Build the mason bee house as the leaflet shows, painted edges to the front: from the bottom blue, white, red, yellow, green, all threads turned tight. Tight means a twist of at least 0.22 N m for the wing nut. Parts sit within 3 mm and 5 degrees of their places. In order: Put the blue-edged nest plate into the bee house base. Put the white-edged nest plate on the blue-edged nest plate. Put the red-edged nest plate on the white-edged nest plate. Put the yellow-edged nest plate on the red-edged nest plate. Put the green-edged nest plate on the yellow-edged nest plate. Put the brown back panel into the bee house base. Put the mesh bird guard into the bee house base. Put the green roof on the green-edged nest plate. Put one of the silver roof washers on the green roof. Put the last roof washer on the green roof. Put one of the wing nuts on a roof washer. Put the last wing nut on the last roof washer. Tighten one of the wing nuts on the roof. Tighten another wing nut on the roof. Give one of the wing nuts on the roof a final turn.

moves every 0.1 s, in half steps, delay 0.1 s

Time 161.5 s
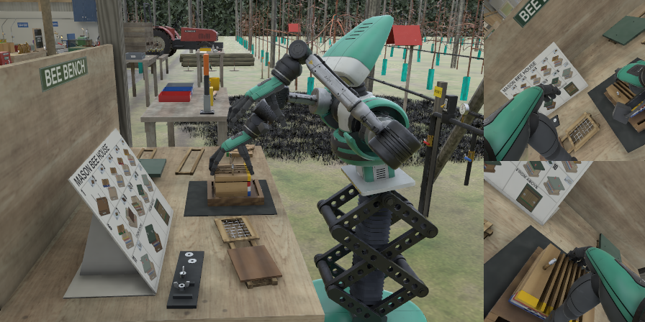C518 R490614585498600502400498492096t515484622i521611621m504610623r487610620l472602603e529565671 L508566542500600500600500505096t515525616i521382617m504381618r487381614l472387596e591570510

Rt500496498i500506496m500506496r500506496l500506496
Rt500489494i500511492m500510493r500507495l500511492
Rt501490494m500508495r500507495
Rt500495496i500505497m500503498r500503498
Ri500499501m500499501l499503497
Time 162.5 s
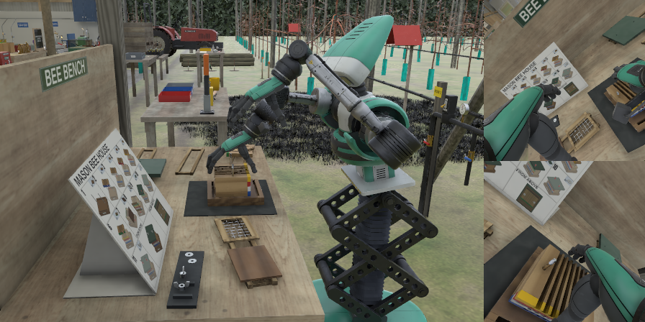C518 R490614585498600502400498492096t515475616i521618616m504619618r487619615l472614595e529565671 L508566542500600500600500505096t515525616i521382617m504381618r487381614l472387596e591570510

R500468500
R502450501
R502438501
R502430501
R502430501
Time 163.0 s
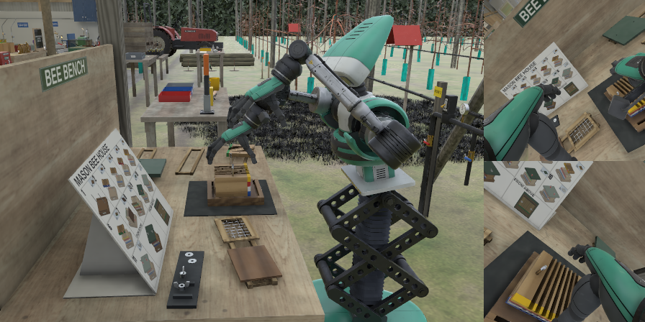C518 R490603585498600502400498492096t515476616i521618617m504619618r487618615l472614595e531560671 L508566542500600500600500505096t515525616i521382617m504381618r487381614l472387596e591570510

R500456500
R500486500
hold
hold
hold
R502456501e515464495 Le502500501
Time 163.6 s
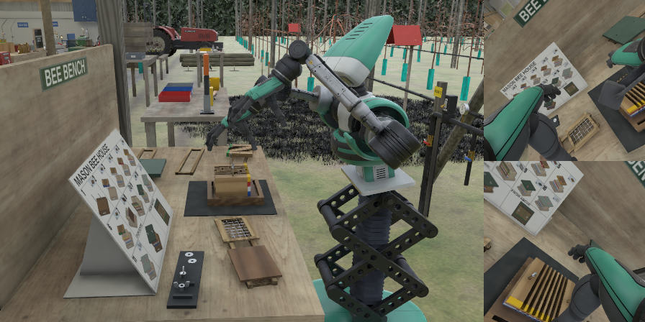C518 R490595585498600502400498492096t515476616i521618617m504619618r487618615l472614595e531558670 L508566542500600500600500505096t515525616i521382617m504381618r487381614l472387596e591570510

R502414501e525438487
R503396499e534434486
R503404499e534444481
R502442501e522468489
R499480502
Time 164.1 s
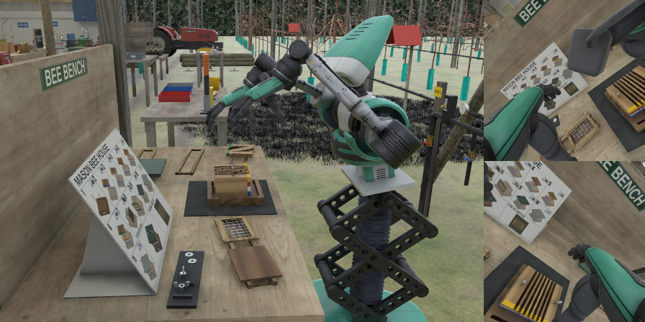C518 R490574585498600502400498492096t515476616i521618617m504619618r487618615l472614595e539544667 L509566542500600500600500505096t515525616i521382617m504381618r487381614l472387596e591569510

hold
hold
hold
hold
hold
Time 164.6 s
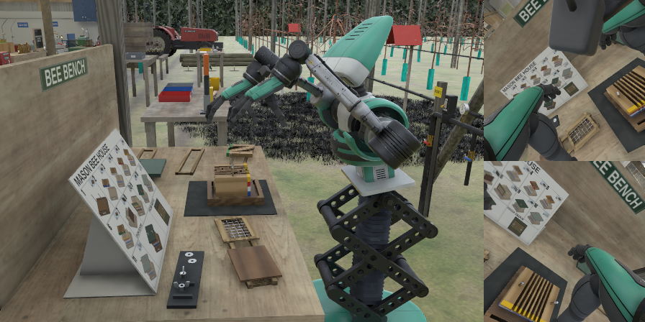C518 R490573585498600502400498492096t515476616i521618617m504619618r487618615l472614595e539544667 L508566542500600500600500505096t515525616i521382617m504381618r487381614l472387596e591569510

R498500504503498499500
R495502511507496499500
R493506521510492498500
R491508531515488495500
R488508540520486493500e496496514
